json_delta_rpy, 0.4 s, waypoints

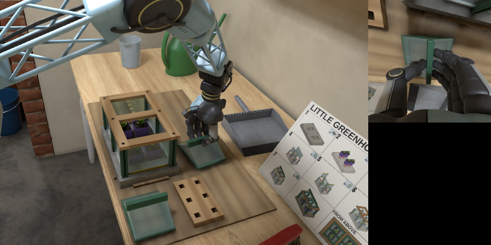R 772 155 85, -1 8 -100, -15 99 8, 9, tips 0 -18 175, 30 14 178, 0 14 178, -30 14 178. Base. Camera 339 -653 787, 33 75 -57, 93 -36 6

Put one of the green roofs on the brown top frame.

{"arm": {"position": {"x": 0.1, "y": 0.0, "z": 11.7}, "rotation": {"roll": 0.0, "pitch": 0.0, "yaw": -0.1}, "grip": 0.00, "thumb": {"thumb_x": 0.0, "thumb_y": 20.7, "thumb_z": -9.8}, "index": {"index_x": 0.0, "index_y": -12.0, "index_z": -4.6}, "middle": {"middle_x": 0.0, "middle_y": -12.2, "middle_z": -5.1}, "ring": {"ring_x": 0.0, "ring_y": -13.0, "ring_z": -4.6}}, "base": {"forward": -0.1, "left": 0.0, "turn_left": 0.0}}
